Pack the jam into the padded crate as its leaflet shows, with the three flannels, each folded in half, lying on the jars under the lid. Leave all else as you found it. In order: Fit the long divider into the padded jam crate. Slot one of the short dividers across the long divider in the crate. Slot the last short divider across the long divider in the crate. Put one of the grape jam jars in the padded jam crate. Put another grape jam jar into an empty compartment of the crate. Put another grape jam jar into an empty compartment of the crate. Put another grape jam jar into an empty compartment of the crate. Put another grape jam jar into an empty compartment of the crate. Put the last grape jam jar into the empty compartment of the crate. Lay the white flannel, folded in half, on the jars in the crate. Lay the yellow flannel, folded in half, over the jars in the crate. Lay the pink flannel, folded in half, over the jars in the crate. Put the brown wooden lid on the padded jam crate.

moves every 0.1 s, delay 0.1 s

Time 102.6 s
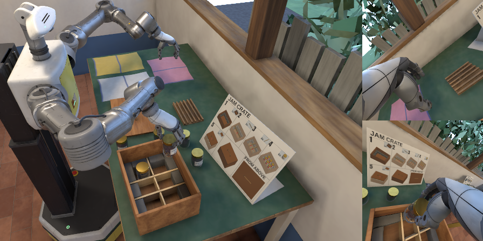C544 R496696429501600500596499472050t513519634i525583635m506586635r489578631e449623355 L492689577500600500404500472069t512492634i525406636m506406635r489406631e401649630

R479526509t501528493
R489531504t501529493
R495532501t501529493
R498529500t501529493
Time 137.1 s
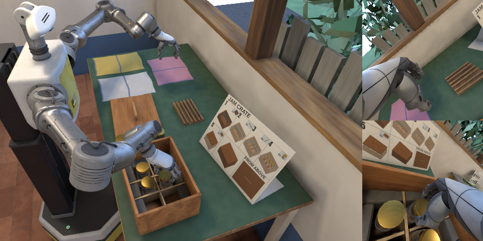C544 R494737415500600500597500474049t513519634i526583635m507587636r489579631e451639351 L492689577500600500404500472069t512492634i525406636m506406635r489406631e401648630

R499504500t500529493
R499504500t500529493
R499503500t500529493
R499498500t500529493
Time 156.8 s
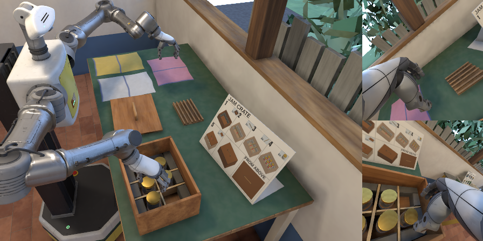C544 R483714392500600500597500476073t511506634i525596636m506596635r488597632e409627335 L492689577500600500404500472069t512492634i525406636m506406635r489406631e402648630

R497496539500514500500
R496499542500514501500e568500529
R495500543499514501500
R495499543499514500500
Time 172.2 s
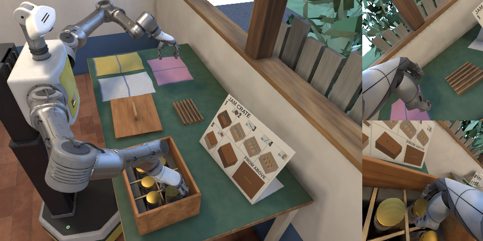C544 R502739397500600500597500477053t513515634i526583636m507586635r489578632e441632345 L492689577500600500404500472069t512492634i525406636m506406635r489406631e401648630

Rt500500499i500501500m500501500r500502500
Rt499496500i500505500m500505500r500505500
Rt499493500i499508500m500508500r500510499
Rt499493500i499508500r500513499
Rt499497500r500509499
Rm499500500
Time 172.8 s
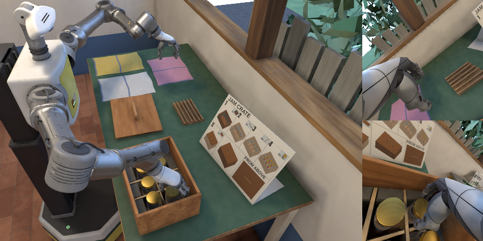C544 R502739396500600500597500477067t512509634i525591636m507594635r489589631e440632345 L492689577500600500404500472069t512492634i525406636m506406635r489406631e402648630

Rt500501500m499498500
hold
Rm500499500
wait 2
R498493500 L500500498t500497500i500502500m500503500r500503500
R498485500 L501501495t501494500i500506500m500507500r500507500
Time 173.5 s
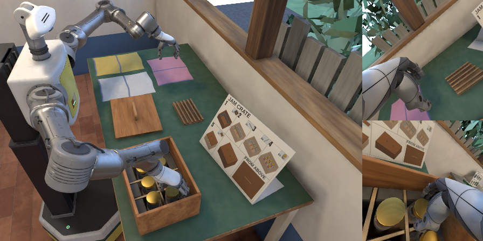C544 R502739396500600500597500477068t512509634i525593636m506593635r489593631e440632345 L492689577500600500404500472069t512492634i525406636m506406635r489406631e402648630

R499476500 L503501491500501500500t502491500i500509500m500510500r500510500
R499469500 L504502488t502491500i500510500m500505500r500505500
R499462500 L505503486499501500500t501496500i500504500m500505500r500505500
R499459500 L506503485499501499500t500497500i500503500m500503500r500503500
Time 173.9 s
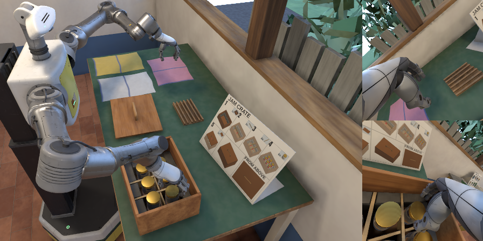C544 R502730396500600500597500477068t512509634i525593636m506593635r489593631e435629343 L494690573500600500404500473052t513484634i525415636m506415636r489414631e405650629

R499458501 L506503485499502499500i500502500m500502500r500503500
R500458504501500500500 L506504485t500491499i500507499m500503499
R502463512501498500500 L506504484499502500500t500499500i500501500m500501500
R504470523501497500500 L506504484
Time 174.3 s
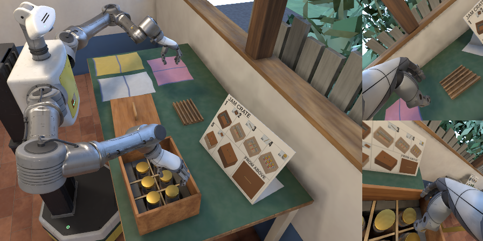C544 R502713397500600500597500477068t512509634i525593636m506593635r489593631e426626340 L497692567500600499403500475045t514480634i524419635m506418635r489417631e411653627

R506481533500495500500e523490514 L507504485
R507491539500494500500e531490519 L507504485499501499500
R507496542501494500500e534492522 L506504485499502499500
R507498542501494500500 L505504485
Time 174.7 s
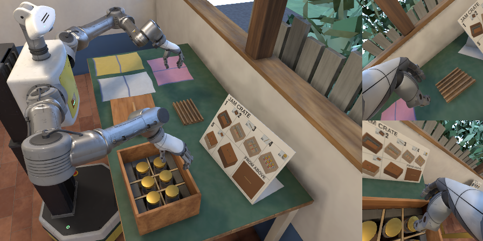C544 R504704409500600501599500484068t512509634i525593636m506593635r489593631e433622345 L500694560500600498403500477045t514480634i525419636m506418635r489417631e417656624

R507497541501494500500 L506503485500501500500
R507498541501494500500 L506503484499502500500
R507498541501494500500 L506503484
R507498542501494499500 L506503484499501499500
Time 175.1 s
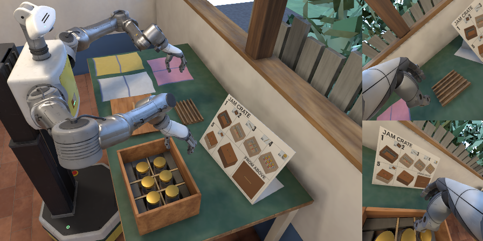C544 R508703427500600502600500492068t512509634i525593636m506593635r489593631e447620354 L503696553500600497402500479045t514480634i525419636m506418635r489417631e423658620

R506498541502494499500e527497529 L506503484499501499500
R507498541502494500500 L506504485499502500500
R507497541501494500500 L506504484
R507497541501494499500 L506504484500502499500e513503490
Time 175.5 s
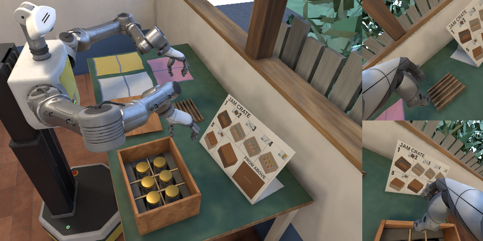C544 R512703444499600503600501501068t512509634i525593636m506593635r489593631e459619366 L506697546500600496402499481045t514480634i525419636m506418635r489417631e428660616

R507497541501494499500e522500531 L506503484
R507497541502494499500e521500532 L505503484499501499500
R506497539502494499500 L505503485499501500500
R505499536501495500500 L505504486499501500500
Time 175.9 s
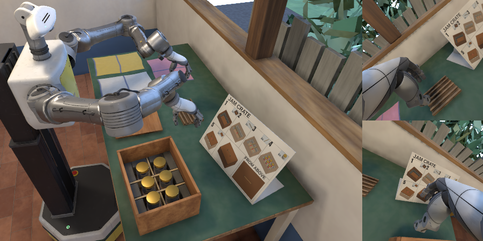C544 R516702462500600504600500510068t512509634i525593636m506593635r489593631e468618379 L509699539501600496401500483045t514480634i525419636m506418635r489417631e434661612

R506498532501495500500 L505502487499501500500
R505498528501495499500 L504502489499501499500
R504498525501496499500 L503501490
R503498522501497500500 L502501491500501500500
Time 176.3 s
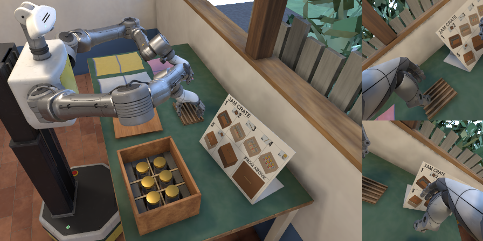C544 R519702476499600505598500517068t512509634i525593636m506593635r489593631e474619389 L511701534501600495401500484045t514480634i525419636m506418635r489417631e437663608

R502499518501498500500 L502501493500501500500
R502499513501498499500 L502501494
R501499509
R500498506 L499499497
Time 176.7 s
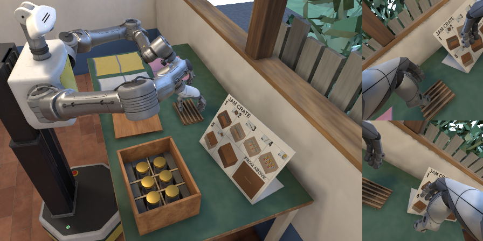C544 R520702484499600506598500521068t512509634i525593636m506593635r489593631e477620395 L513702531501600494401500485045t514480634i525419636m506418635r489417631e439664606

L499499498
hold
hold
hold
hold
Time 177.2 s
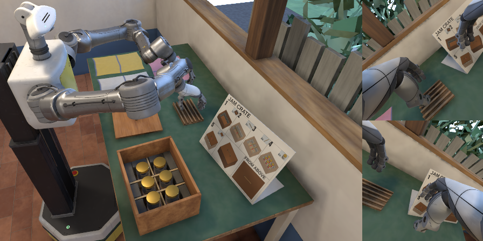C544 R521701486499600506598499522068t512509634i525593636m506593635r489593631e477620397 L513702530501600494401500485045t514480634i525419636m506418635r489417631e440664605

R499500499
hold
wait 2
B499502500
B495507501
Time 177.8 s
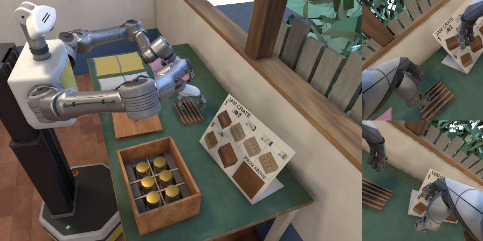C544 R521702485499600506598499522068t512509634i525593636m506593635r489593631e477621397 L513702530501600494401500485045t514480634i525419636m506418635r489417631e440664605

B490514503
B485521505
B480528506
B475535507
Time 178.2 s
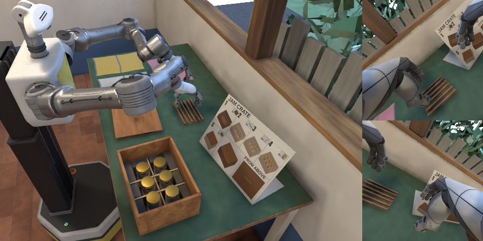C544 R515702492499600507597499523068t512509634i525593636m506593635r489593631e473620402 L506702537501600495401500484045t514480634i525419636m506418635r489417631e434664610

B470541508
B467546509
B464550511
B461554512
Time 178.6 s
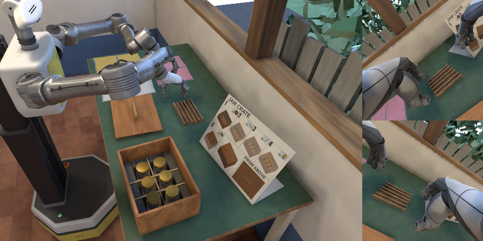C544 R498702512499600506597499525068t512509634i525593636m506593635r489593631e460621419 L489702556501600495402500482045t514480634i525419636m506418635r489417631e416664626

B459557512
B458558512
B458558512
B458558512
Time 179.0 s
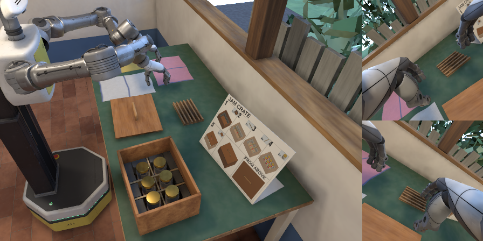C544 R475701537499600506596499528068t512509634i525593636m506593635r489593631e441621442 L464702581501600494402500478045t514480634i525419636m506418635r489417631e390664648

B459556512
B461554511
B463551510
L500499499500501500500 B466547510
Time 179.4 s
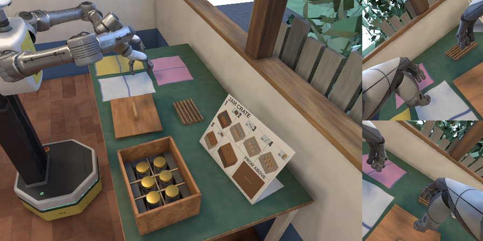C544 R452701561499600506595499531068t512509634i525593636m506593635r489593631e421621465 L439702605501600494403500475045t514480634i525419636m506418635r489417631e362664669

B470541509
L500499498500500500500 B475536508
B480529506
B484522504
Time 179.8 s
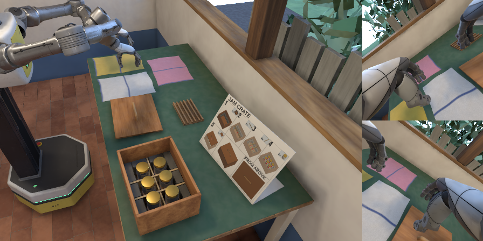C544 R435701578499600506594499534068t512509634i525593636m506593635r489593631e405621482 L421702621502600494404500473045t514480634i525419636m506418635r489417631e341664684

B489515503
B495508502
hold
hold
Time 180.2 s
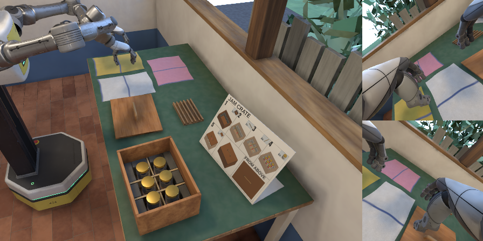C544 R429701583499600506594499535068t512509634i525593636m506593635r489593631e399621489 L415702626502600494404500473045t514480634i525419636m506418635r489417631e333664690

hold
hold
hold
hold
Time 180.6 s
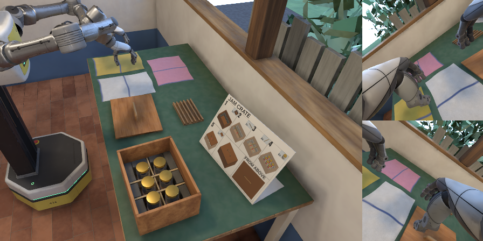C544 R430702583499600506594499535068t512509634i525593636m506593635r489593631e399621489 L416702626501600494404500473045t514480634i525419636m506418635r489417631e333664690

hold
R499506500t500501501m500499500r500499500 L499506500
R499514501t501505501i500497500m500496500r500496500 L499514501
R498523503t501508500i500494500m500492500r500492500 L498523502
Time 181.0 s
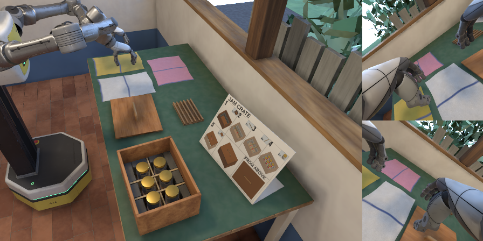C544 R430703583499600506594499535067t512509634i525593636m506592635r489593631e399621489 L416704626502600494404500473045t514480634i525419636m506418635r489417631e333665690

R499529504500499500500t502510500i500491500m500495500r500495500 L498529502500499500500
R499535504t500503500i500496500m500495500r500495500 L498535503
R498539504500499500500t500503500i500495500m500495500r500495500 L498539503
R498541504500499500500t500502499i500497499m500498499 L497541503500499500500e494522499
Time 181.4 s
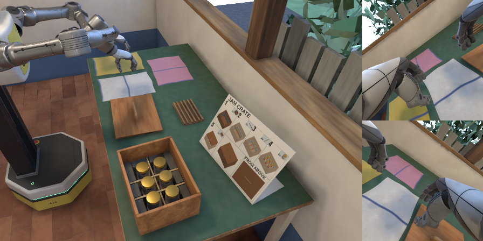C544 R430717584498600506593500536051t513518634i525585636m506585636r489586631e402628492 L415717627501600494404500472045t514480634i525419636m506418635r489417631e331672690

R498541504t501512498i499492499m500497499 L497541502
R499540502t500501500i500499500m500499500 L498540502
R499538501t500504500i500497500m500498500 L498539501
R499536501t499495501i500502501m500500501 L499535501
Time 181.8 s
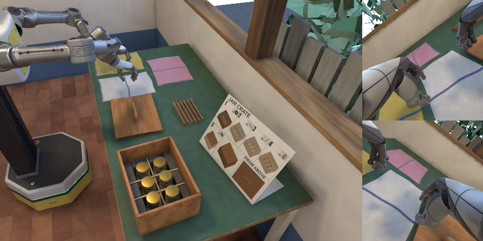C544 R430734586498600506593500536041t514523634i525580635m506582635r489582631e405639497 L415734628501600494404499471045t514480634i525419636m506418635r489417631e329682690

R499533500500500500500i500502500 L499533500
R498529499i500502500e502519509 L499529500e497516495
R499525499 L499525499e498513495
R499522500 L498522499e498513495
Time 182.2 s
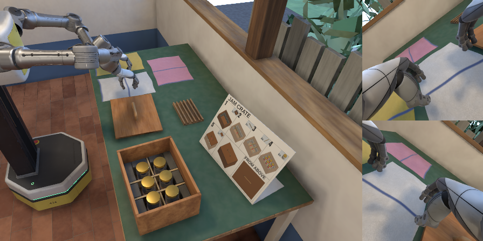C544 R430748586497600505593501536045t514520634i525582635m506582636r489582631e406648501 L415748629501600494404499471045t514480634i525419636m506418635r489417631e326691688

R499518499 L499518499e499512495
R499514499 L499514500e499509496
R499510500 L499510500e500507496
R499505500 L499505500e500504498
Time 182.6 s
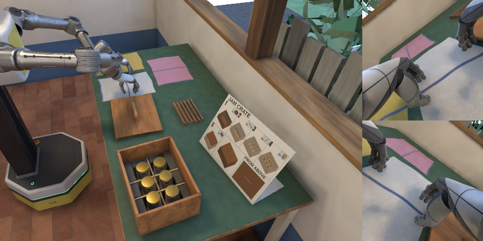C544 R430756586497600505593500537045t514520634i525582635m506582636r489582631e406654503 L415756629501600494404499471045t514480634i525419636m506418635r489417631e325695686

L499501499e501502498
R499499499 Le501500499
hold
hold
R499500499 L499500500
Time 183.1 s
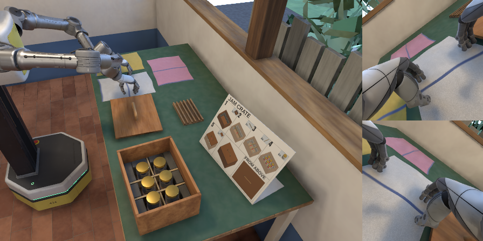C544 R429757586498600505593500537045t514520634i525582635m506582636r489582631e406655503 L415757628501600494404500471045t514480634i525419636m506418635r489417631e325696686

L499501500
L499501499
R499500500 L500501499
L500502499
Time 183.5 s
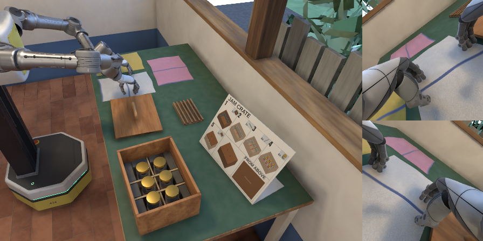C544 R429757586498600505593500536045t514520634i525582635m506582636r489582631e406655503 L415757628501600494404500471045t514480634i525419636m506418635r489417631e325696686

L499502499
R500500499 L499501500
L499501500
R499500500 L499502500
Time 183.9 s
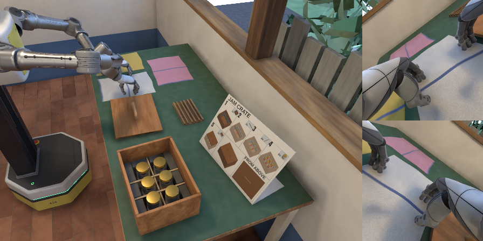C544 R430757586498600505593500536045t514520634i525582635m506582636r489582631e406656503 L415758628501600494404500471045t514480634i525419636m506419635r489417631e325697686

L499502499
R499500500
Lm500499500
R499500499 L498502500
hold
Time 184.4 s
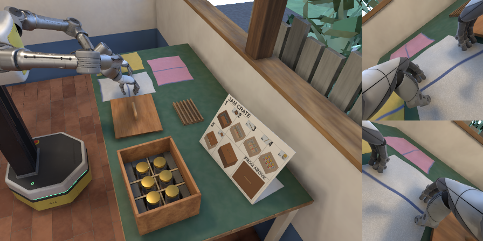C544 R429758586498600505593500536045t514520634i525582635m506582636r489582631e406656503 L415759628502600494404500471045t514480634i525419636m506419635r489417631e325697685

hold
Lm500499501
hold
R499500500 L499502500
hold
R499500500 Li501500499
R500500500 L499503499
R499501500 Lm501499502
Li500500501
Rm501500500 L498502500
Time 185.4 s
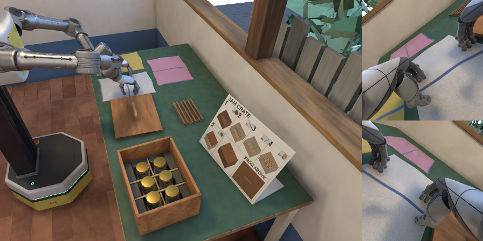C544 R429758586498600505593500536045t514520634i525582635m506582635r489582631e406656503 L415758628502600495404500471045t514480634i525419635m507419635r489417631e325697685

hold
Rm501500500 L499503499m500498501
L499503499
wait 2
Rt501504500i500496500m500497500r500497500 Lt501497500i500505499m500503500r500503500
Rt501505500i500495500m500495500r500495500 Lt501495500i500507499m500505500r500505500
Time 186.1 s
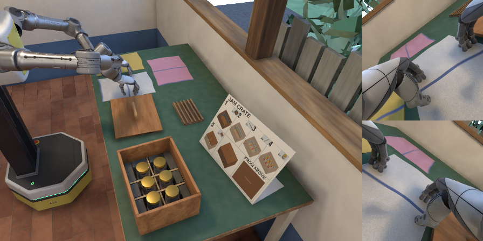C544 R429758586498600505593500536045t514520634i525581635m507582635r489582631e406656503 L415758628502600495404501471045t514480634i525419636m507419635r489417631e325698685

Rt501505500i500495500 Lr500505500
R499501499t501505500i500495500m500495500r500496500 L498502499t501496500i500504500m500501500r500505500
R499501499t501504500i500495500m500495500r500496500 Lt501496500i500504500m500499500r500505500
Rt501504500i500495500m500495500r500496500 Lt501496500r500505500
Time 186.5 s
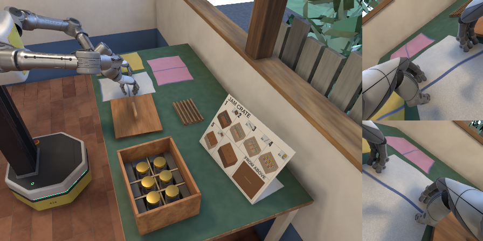C544 R430758587498600506593500536035t515526634i525575635m507579635r489576631e406656503 L415758628502600495404501471037t514476634i525426635m507420635r489424631e325697685

Rt501504500i500495500m499500500r500496500 Lt501496500i500504500r500505500
Rt501504500i500495500r500496500 Lt501495500i500504500r500505500
Rt501504500i500495500m500501500r499496500 Lt501495500r500505500
Rt501504500i500495500r499496500 Lt501494500i500504501m500500501r500505500
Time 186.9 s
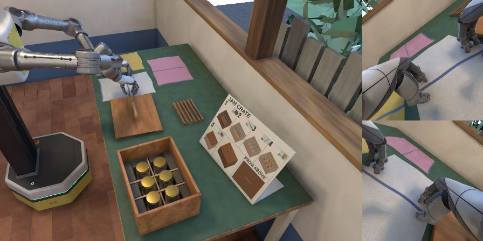C544 R429758587498600506593500537027t515531634i525568636m506579635r489571631e406657503 L415758628502600494404500471034t514475635i525431635m507418635r489430631e325697685

Rt501504500i500495500r500496500 Lt501493499i500504500r500505500
Rt501504500i500494500r500496500 Li500505500r500505500
Rt501504500i500494500r500496500 L499502499t501493500i500506500r500505500
Rt501504500i500494500r500496500 Lm500499500r500505500
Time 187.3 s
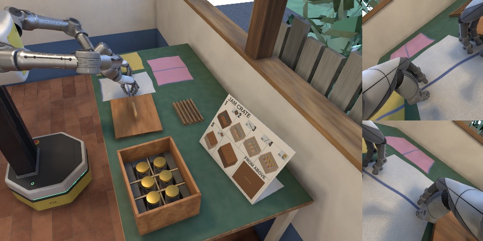C544 R429758587498600506593500537019t516536634i525562636m507579635r489566631e406657503 L415758628502600495404500471025t515468634i525436635m507419635r489436631e325697685

Rt501504500i500494500r500496500 Lt500497500i499506500r500505500
Rt501504500i500494499r500496500 Lt501495500i499506500r500505500
Rt501504500i500494499r500496500 Lt501494500i500506500r500505500
Rt501504500i500495499r500496500 Li500507499r500505500
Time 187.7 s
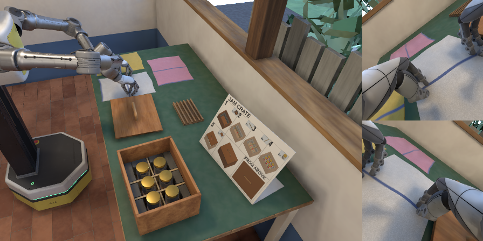C544 R429758587498600506593500537010t517540634i525554635m507579635r489561631e406657503 L415758628502600494404500471020t516466635i525442636m507418635r489443631e325697685

Rt501504500r500495500 Lt501492499r500505500
Rt501504500r500495500 L500502500t502487496i498507497m500504499r500493500
R499502499t501505500r500495500 Lt503476492i497511496m500507499r500492500
Rt501506499r500495500 Lt504470487i496514494m500510498
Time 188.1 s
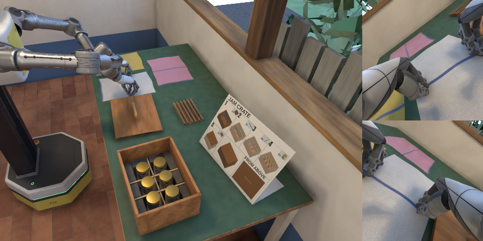C544 R429758587498600506593500537008t517542635i526553635m507579635r489555631e406657503 L415758628501600494404500471009t517459634i524449634m507419635r489443631e325697685

R500501499t501508499 Lt503474489
Rt501509497i498495498m500497499r500506500 Lt502477489
Rt502520492i497489495m500494498 L499501499t502478490i494517492m499505499r500502500
R500501499t504530487i495484493m500491498r500506500 Lt502478490
